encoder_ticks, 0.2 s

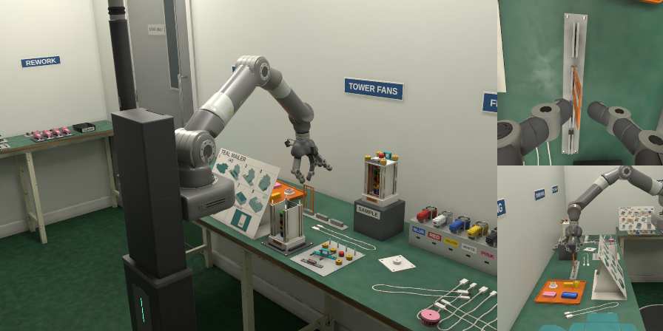R joints -16 54 -1 75 -16 54 1, 724 179 169, 8 0 -100, 100 1 8, 15, tips 0 -20 176, 30 125 157, 0 18 178, -30 121 161. Torso joints 865. Base. Camera -709 -1259 881, 59 75 -31, 78 -63 -4
1867,2667,2042,2901,1871,2662,2065,15,0,-20,176,30,125,157,0,18,178,-30,121,161,865,0,0,2048

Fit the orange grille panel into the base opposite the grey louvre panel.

1867,2667,2042,2904,1873,2655,2068,15,0,-20,175,30,124,157,0,18,178,-30,124,158,865,0,0,2048
